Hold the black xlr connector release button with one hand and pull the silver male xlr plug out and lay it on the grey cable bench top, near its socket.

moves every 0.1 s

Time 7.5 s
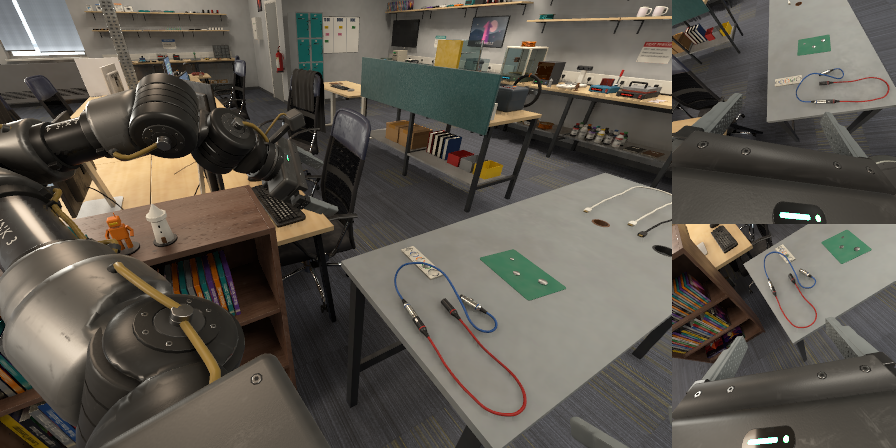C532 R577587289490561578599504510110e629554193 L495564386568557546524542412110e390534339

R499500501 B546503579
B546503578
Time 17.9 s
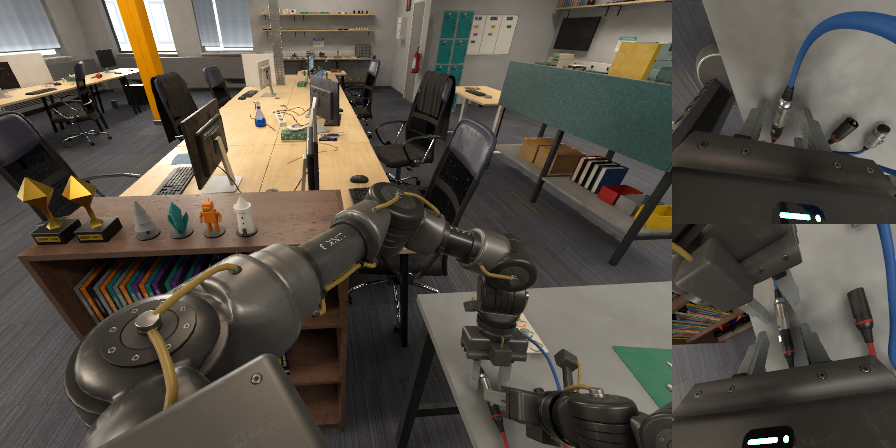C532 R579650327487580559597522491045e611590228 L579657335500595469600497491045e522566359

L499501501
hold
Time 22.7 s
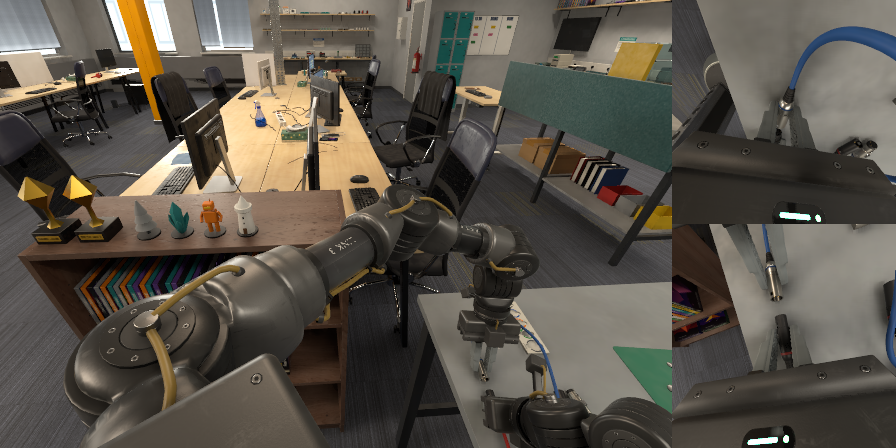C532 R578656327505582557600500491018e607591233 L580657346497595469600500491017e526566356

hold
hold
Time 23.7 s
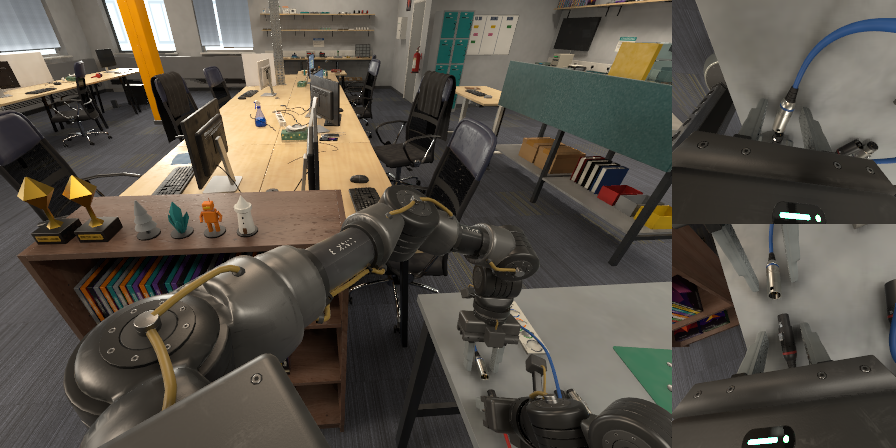C532 R578657327505582557600500491045e607591233 L580657346497595469600500491045e526566356

R500499500 L500499500
R500498500 L500498500
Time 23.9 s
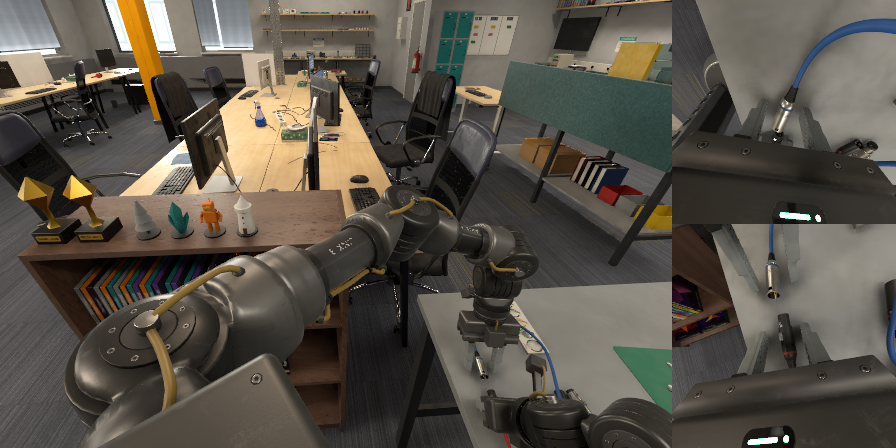C532 R578657327505582557600500491045e607591233 L580657346497595469600500491045e526566356

R500494500 L500494500
R500488500 L500488500
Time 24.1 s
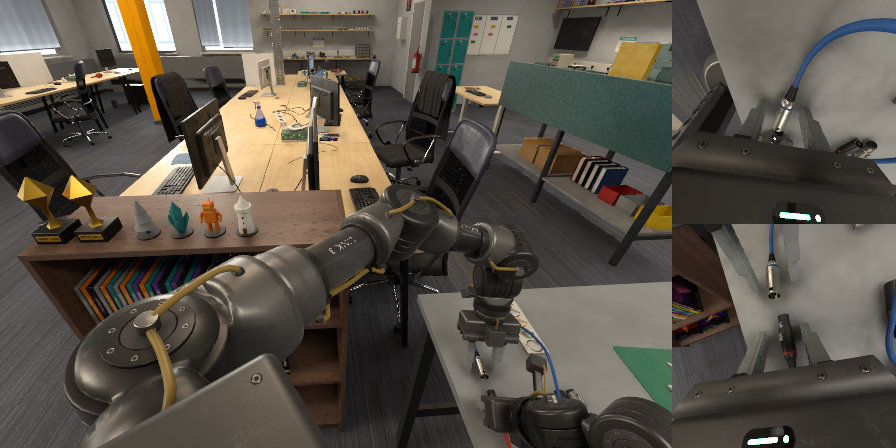C532 R578656327505582557600500491045e607591233 L580656346497595469600500491045e526565356

R500477499 L500477500
R499465496 L500464502
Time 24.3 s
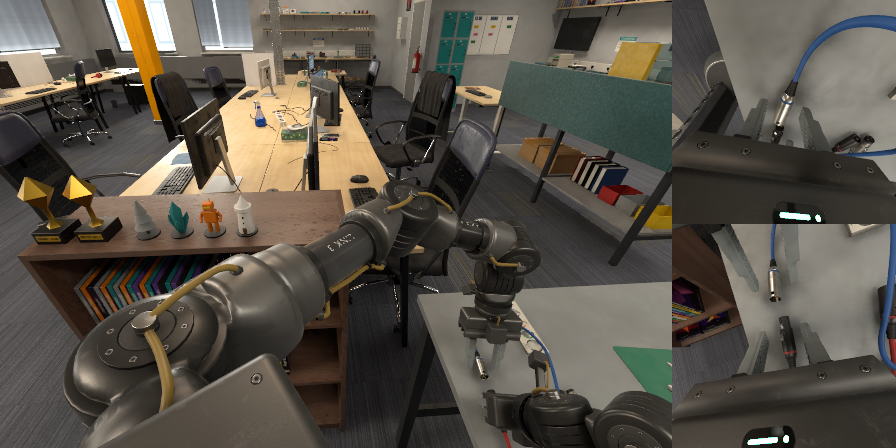C532 R578652327505582557600500491045e608589234 L580653346497595469600500491045e525563357

R499455493 L501454503e496462505
R499451488 L500448506e496456503
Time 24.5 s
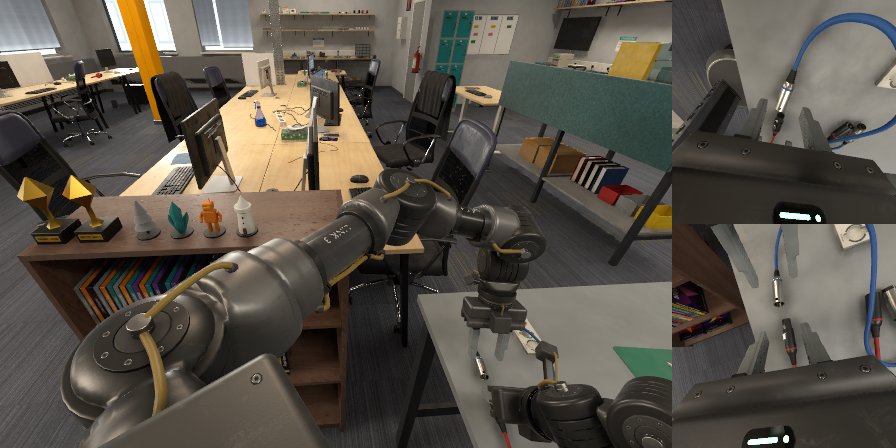C532 R578644325505582558600500491045e610584234 L580645346498595469600500491045e524557358

R499453486 L500450506e497457500
R499463487 L500459506e498467498
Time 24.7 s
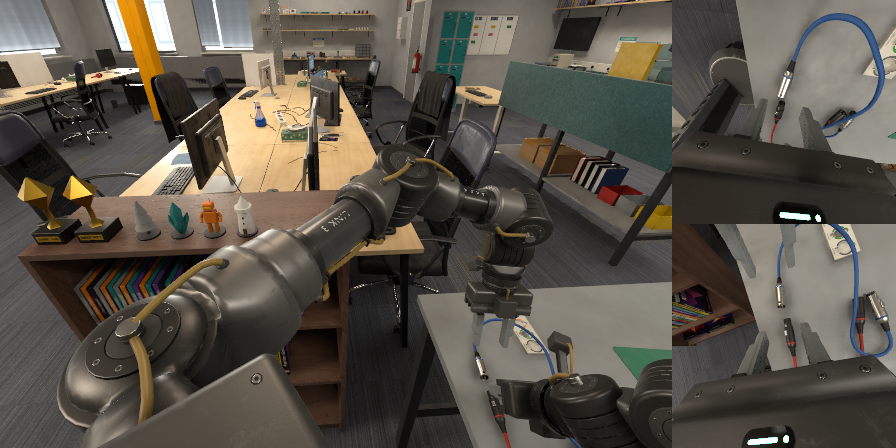C532 R578635323505582558600500491045e612579234 L580635348498595469600499491045e523549359

R499476492 L500474504
R500489496
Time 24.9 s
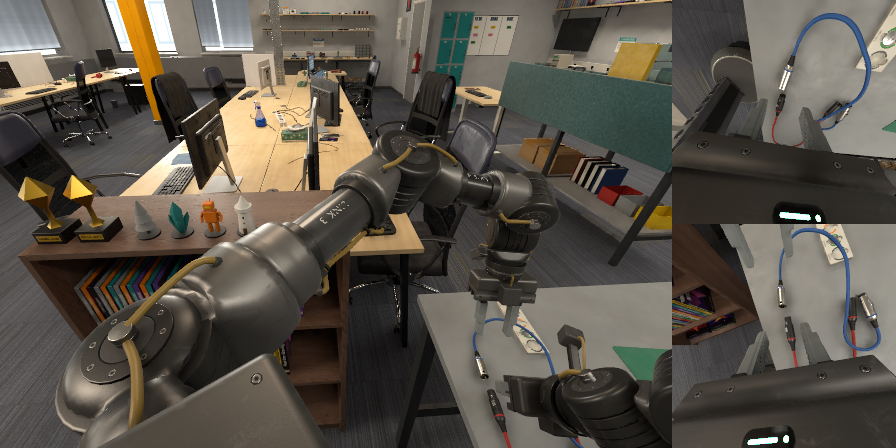C532 R578629321505582558600500491045e613575234 L580628349497595469600500491045e523544358

hold
hold
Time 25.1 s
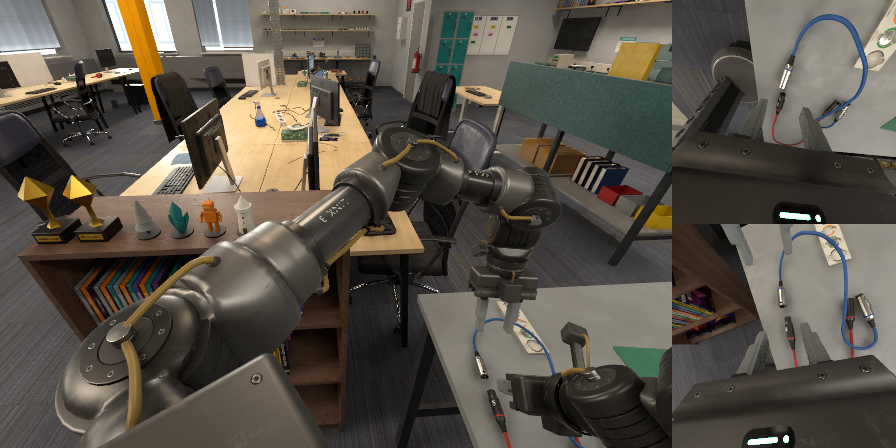C532 R578628321505582557600500491045e613574234 L580628349497595469600500491045e523543358

L500500500
hold
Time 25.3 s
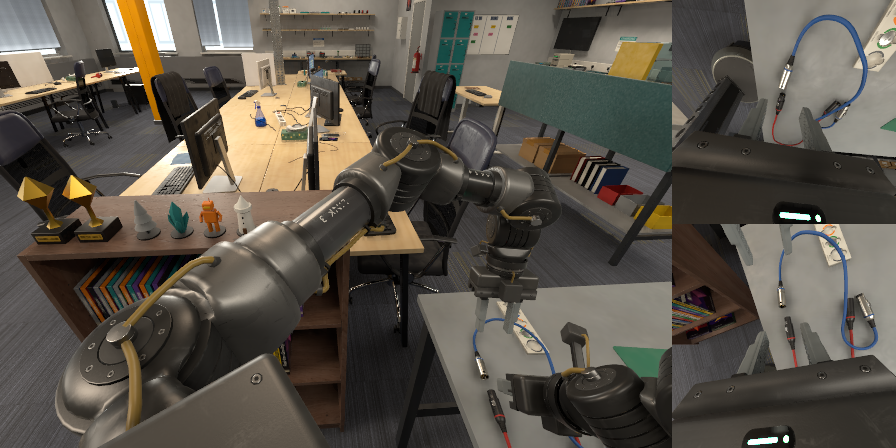C532 R578628321505582557600500491045e613574234 L580628349497595469600500491045e523543358

hold
hold
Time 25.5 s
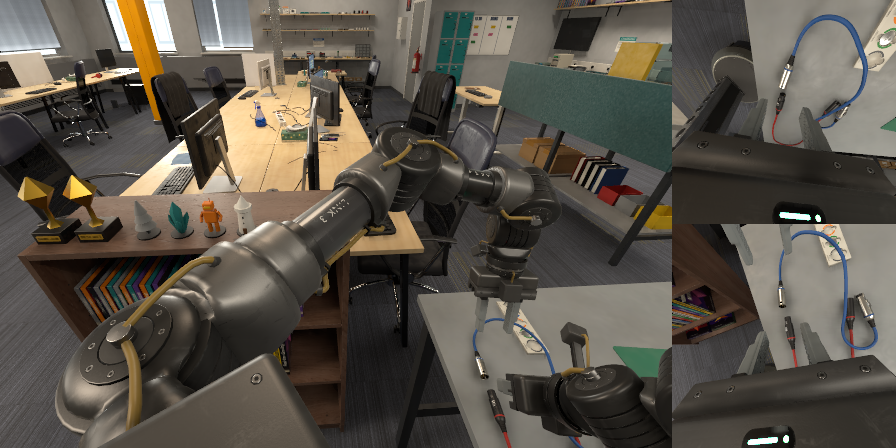C532 R578628321505582557600500491045e613574234 L580628349497595469600500491045e523543358

hold
hold
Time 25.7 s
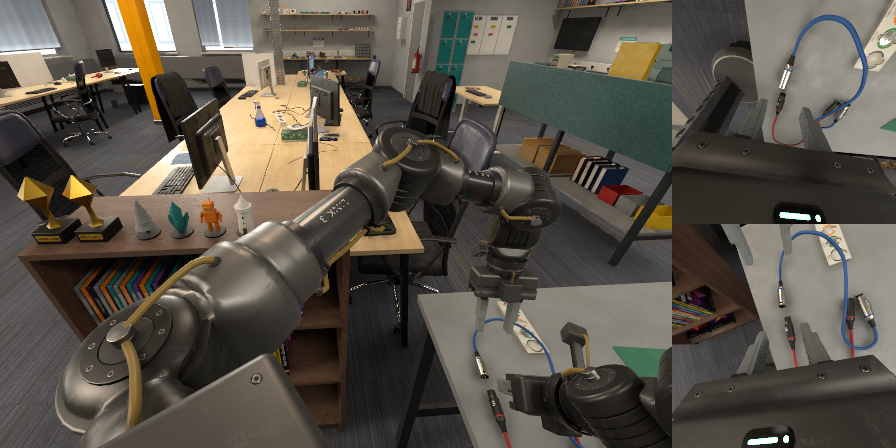C532 R578628321505582557600500491045e613574234 L580628349497595469600500491045e523543358

hold
hold
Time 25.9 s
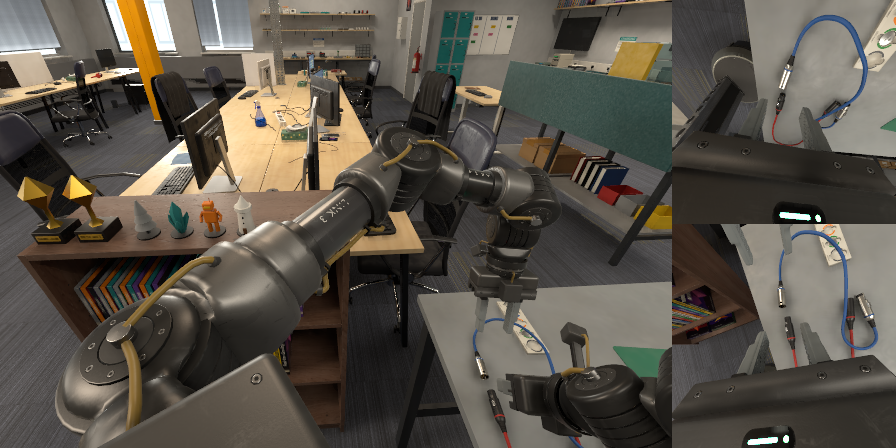C532 R578628321505582557600500491045e613574234 L580628349497595469600500491045e523543358

done
